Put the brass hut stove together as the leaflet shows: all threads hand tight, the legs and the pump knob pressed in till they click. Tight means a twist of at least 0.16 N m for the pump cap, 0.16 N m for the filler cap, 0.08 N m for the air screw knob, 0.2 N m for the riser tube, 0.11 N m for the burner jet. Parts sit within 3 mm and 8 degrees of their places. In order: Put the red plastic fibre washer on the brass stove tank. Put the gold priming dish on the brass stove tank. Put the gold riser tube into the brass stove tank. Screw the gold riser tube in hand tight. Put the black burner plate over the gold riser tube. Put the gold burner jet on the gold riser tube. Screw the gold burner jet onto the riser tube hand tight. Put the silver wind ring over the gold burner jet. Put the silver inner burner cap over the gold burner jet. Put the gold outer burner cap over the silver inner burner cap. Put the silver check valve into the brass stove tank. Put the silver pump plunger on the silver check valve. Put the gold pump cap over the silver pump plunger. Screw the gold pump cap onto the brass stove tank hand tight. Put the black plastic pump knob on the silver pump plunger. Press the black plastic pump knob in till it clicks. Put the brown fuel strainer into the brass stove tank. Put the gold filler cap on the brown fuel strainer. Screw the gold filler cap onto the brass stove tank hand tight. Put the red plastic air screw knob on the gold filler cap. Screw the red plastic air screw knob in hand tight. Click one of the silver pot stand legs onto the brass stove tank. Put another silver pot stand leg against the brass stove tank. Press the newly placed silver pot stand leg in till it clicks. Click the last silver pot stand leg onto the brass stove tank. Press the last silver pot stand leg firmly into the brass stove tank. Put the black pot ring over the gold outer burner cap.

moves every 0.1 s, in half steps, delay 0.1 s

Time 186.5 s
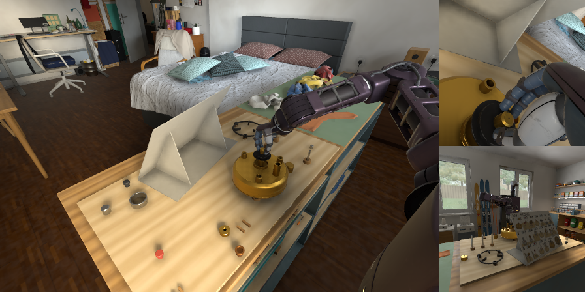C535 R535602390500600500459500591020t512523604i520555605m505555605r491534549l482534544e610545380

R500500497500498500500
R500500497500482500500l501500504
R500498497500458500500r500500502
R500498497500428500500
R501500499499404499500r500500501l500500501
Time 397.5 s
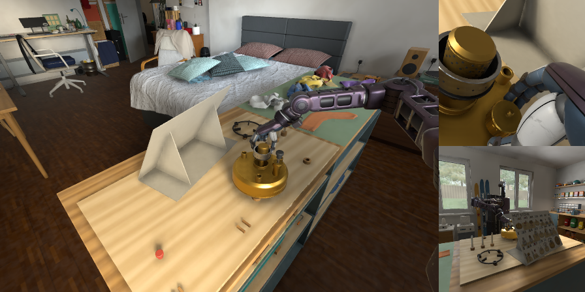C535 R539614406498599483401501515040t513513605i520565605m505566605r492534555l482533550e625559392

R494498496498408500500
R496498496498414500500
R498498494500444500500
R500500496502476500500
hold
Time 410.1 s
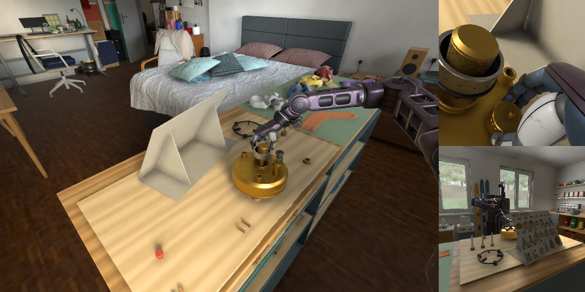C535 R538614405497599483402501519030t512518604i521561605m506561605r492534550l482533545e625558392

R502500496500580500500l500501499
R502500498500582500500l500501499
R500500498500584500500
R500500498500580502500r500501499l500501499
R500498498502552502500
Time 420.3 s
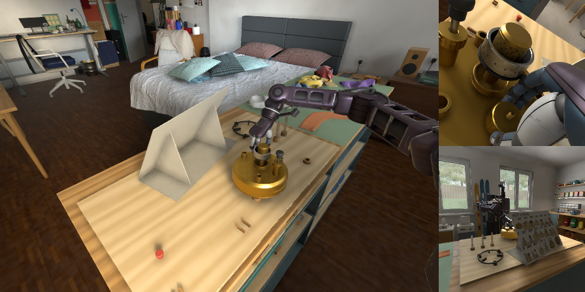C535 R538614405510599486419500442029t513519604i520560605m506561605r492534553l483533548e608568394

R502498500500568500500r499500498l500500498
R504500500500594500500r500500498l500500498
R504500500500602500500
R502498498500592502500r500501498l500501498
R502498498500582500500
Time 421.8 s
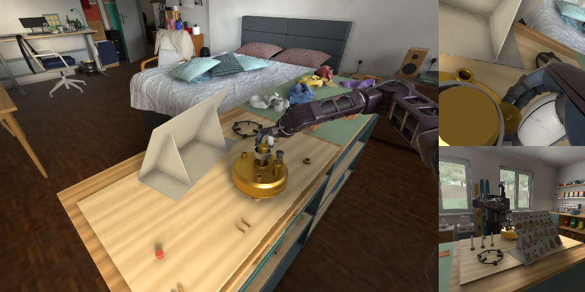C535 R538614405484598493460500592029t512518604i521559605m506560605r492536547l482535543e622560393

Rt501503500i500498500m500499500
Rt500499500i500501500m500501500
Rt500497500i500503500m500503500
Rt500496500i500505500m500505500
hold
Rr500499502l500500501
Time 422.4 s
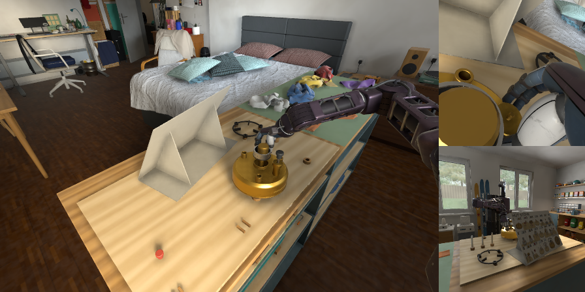C535 R538614405484599493460500592037t512514604i521564605m505564605r492536547l482535543e622560393

Rr500498503l500499503
R500500498500498500500t501500500i499501500r500498505l501498504
R500500498500478500500l500499504
R500500500500456500500
R500500500500434500500r500500502l500500502
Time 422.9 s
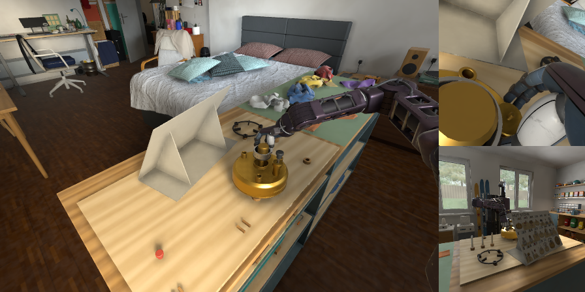C535 R538614405485599491450500587040t512513605i520566605m505566605r492534552l482533547e623560393

R498500500500422498500
R498498500500416500500r500500502l500500501
R496498500500418502500l500500501
R496496500500420502500r500500502
R496498498500418500500
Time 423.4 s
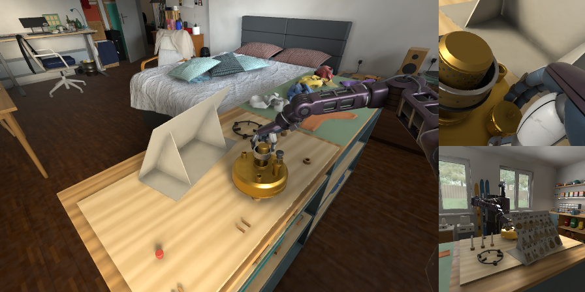C535 R539614405495599484406501534040t513513605i520566605m505566605r492534554l482533549e627557392

R496500498500410500500
R496500496500402500500
R496498496500406502500
R496498494500418500500
R498498494500450500500
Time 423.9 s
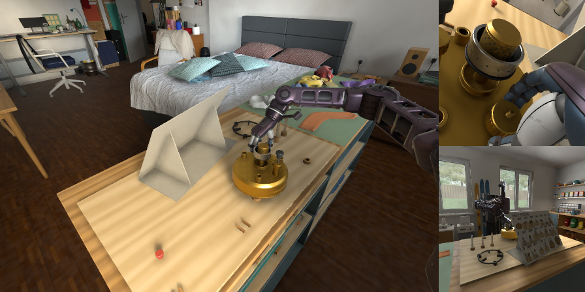C535 R538614406507599484408500462040t513513605i520566605m505566605r492534556l482533549e615565394

hold
hold
hold
Rt500505500i500495500m500495500
hold
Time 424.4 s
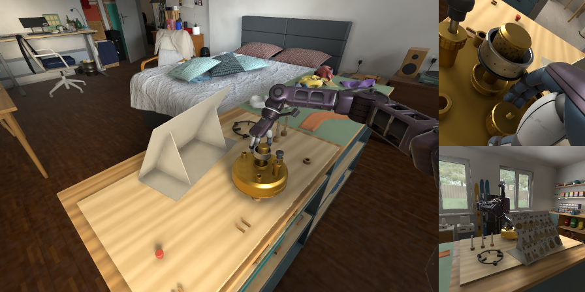C535 R538614405510599486418500443040t513513605i520566605m505566605r492534556l482533549e608568394

Rt500505500i500495500m500495500
Rt500501500i500499500m500499500
Rt500506499i500497499m500497499r500500499
Rt501512497i499495499m500495498r500500497l501500498
R500498498500502500500t501515497i499493499m500494498
R502498498500522500500t501514497
R502498498500548500500t501515497i499492499m499492498r500500498l500500498
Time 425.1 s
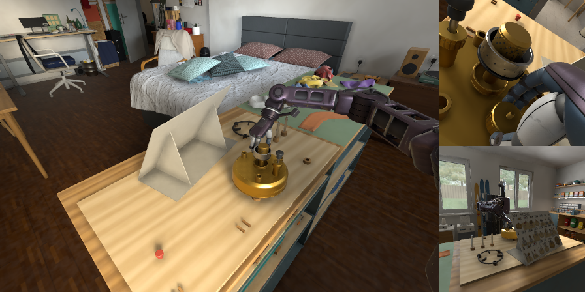C535 R538614405510599486418500443030t513518604i520561605m506561605r492534553l482533548e609568394

R504498500500580500500t501513497i500494498m499494498r500500498
R504500500500600500500t501511498i500494499r500500498l500500498
R504500500500598500500t501513497r500500498l500501498
R502498498500586502500t502514497i499493499m500493498r500500498e541474491
R502500498500582500500t502514497i498492498m500492498r500500498l500501498
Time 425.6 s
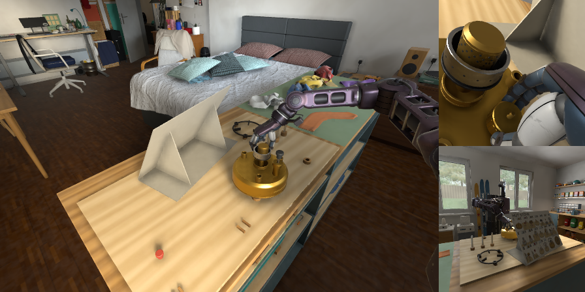C535 R538614405499598483400501509030t512518604i521560605m505561605r492534551l482533545e624559393

R502500498500580500500r499501498
R502500496500582500500i499492498
R502498498500582500500l500501499
R502498498502582502500
R500498498502572502500r500501499
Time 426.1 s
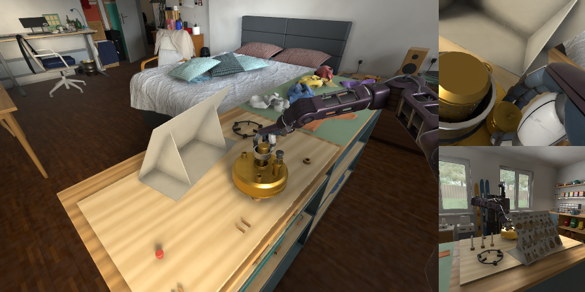C535 R539614405488599488433501574029t512519604i520560605m505561605r491535548l482535543e626557392

R500498498500540500500
R500498500500512500500
Rt502511498i499495499m500495499r500501499
hold
Rt501507499i499497499m500497499
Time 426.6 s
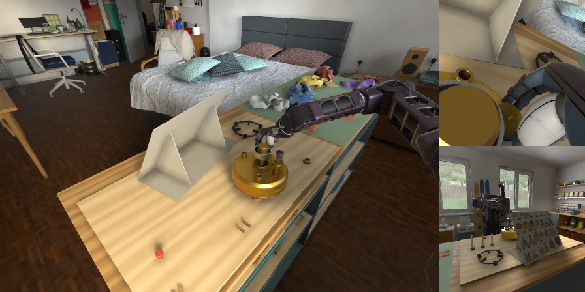C535 R539614405484598493460500592029t513518604i520560605m505560605r491536547l482535543e622560393

Rt500501500i500499500m500499500r500499500
Rt500498500i500502500m500502500
Rt500497500i500504500m500504500
Rt500496500i500504500m500505500
Ri500503500
Rt500499500i500502500r500500501l500500501
Rr500499505l501497503
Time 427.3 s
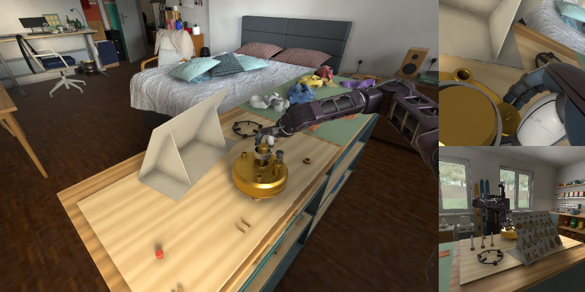C535 R539614405484598493460500592038t513513605i520564605m506565605r492535547l482535543e622560393

R500500496500492500500r500499504l500499503
R500500498500470500500l501498503
R498500498500446500500r500500502l500500504
R500500500500428498500
R500498500500418498500r500500502
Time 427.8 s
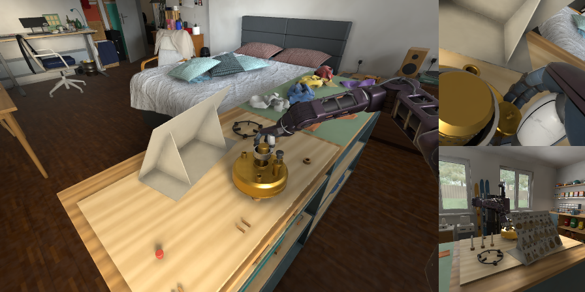C535 R539614405486599490442500582040t513513605i520565605m506566605r492534552l482533547e625558392

R498496500498418500500r500500502l500500501
R496496500498420502500
R496498500500422502500r500500502l500500501
R496500500500414502500
R494500496500406500500
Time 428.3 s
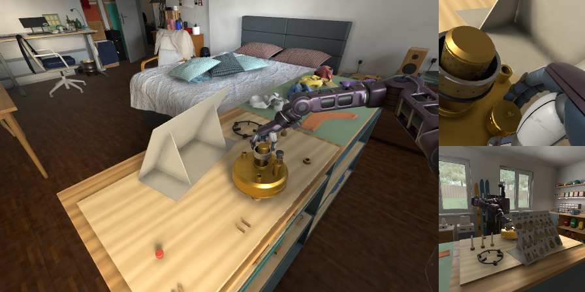C535 R539614405496598483404501528040t513513605i520565605m506566605r492534554l482533549e626557392

R494498494500402502500
R496498496500410502500
R498498496500430500500
R500500496500464498500
hold
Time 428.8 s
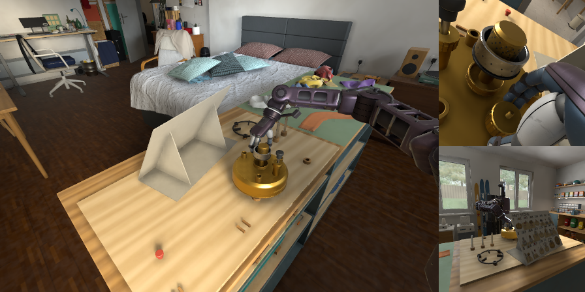C535 R538614405509598485416499446040t513513605i520565605m506566605r492534555l482533550e610568394

hold
R502498498502500500500
hold
hold
Rt500506500i500495500m500495500
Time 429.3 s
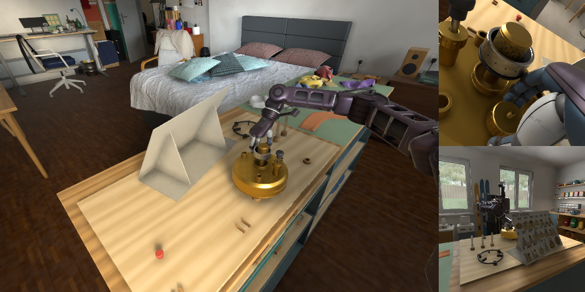C535 R538614405510598486418500442040t513513605i520565605m506566605r492534555l482533550e608569394

hold
Ri500495500m500495500
Rt500501500i500499500m500499500
Rt500506499i499497500m500497499r500500499l501500499
Rt501512497i499495499m500494498r500500497l501500498
Rt501515496i499492498m499493497
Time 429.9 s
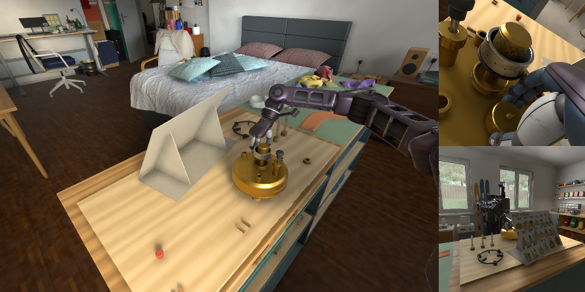C535 R538614405510598486418500442031t513518605i520562606m506562606r492534555l482533550e608569394

Rl500500498
R500498496500510500500t501514497i499491499m500491498r500500498l500500498
R500498498500532500500i499491499m500492498r500500498
R500498498500562500500r500500498l501500498
R502500500502590500500t502515496i499492498r500500498
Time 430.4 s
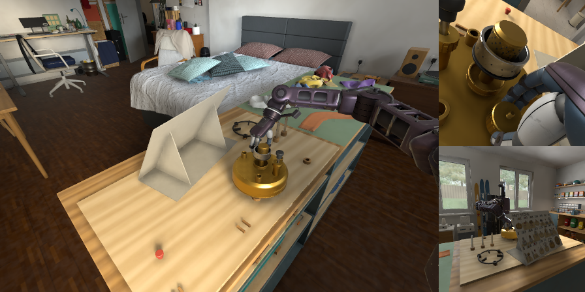C535 R538614405508598484410501456029t512519604i520560606m505560605r492534551l482533547e611567394

R502500500500600500500
R502500498500594502500t502516496r500500498l500500498e555462490
R502500498500582502500
R502500496500580500500
R500500496500582500500
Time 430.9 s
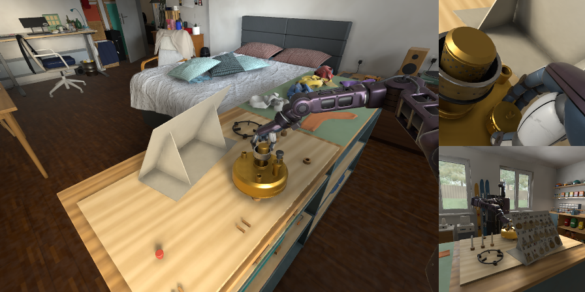C535 R539614405494599484407501537029t512519604i520560605m505560605r492534549l482533544e626557392

R500500496500582500500r500501499l500501499
R500500498500584502500
R500498498500582502500
R500498498502558500500
R498498500502526500500r499501499l500501500
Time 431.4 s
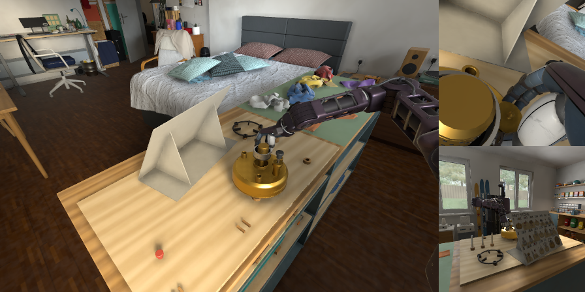C535 R538614405484598492454500589029t512519604i520560605m505560605r492534548l482534543e624559393

R498498500500508500500
hold
Rt503514497i499493499m500494499r500501500
Rt501506499i500497499m500497499
Rt500499500i500501500m500501500r500499500
Rt500498500i500503500m500503500r500499500
R500500498t500496500i500505500m500505500
